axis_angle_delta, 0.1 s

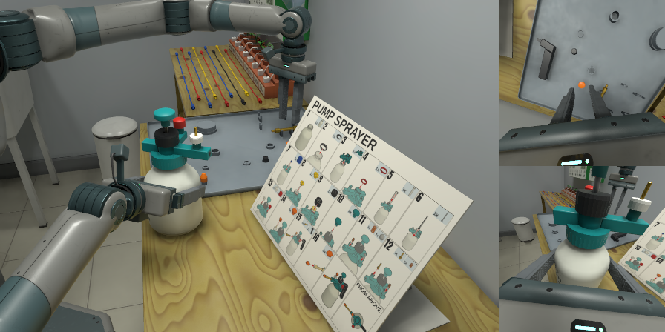R 457 189 93, 2 91 -42, 100 -2 0, 117. L 624 594 105, -1 -1 -100, -87 49 0, 36. Base. Camera 836 -485 593, -25 82 -51, 96 29 0

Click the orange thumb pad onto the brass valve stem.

right position: 0.0 0.0 0.0; rotation: 0.00 0.97 0.22 0.1; gripper: 10.7
left position: 0.5 0.6 -4.0; rotation: 0.28 -0.16 0.95 1.7
base: 0.0 0.0 0.0
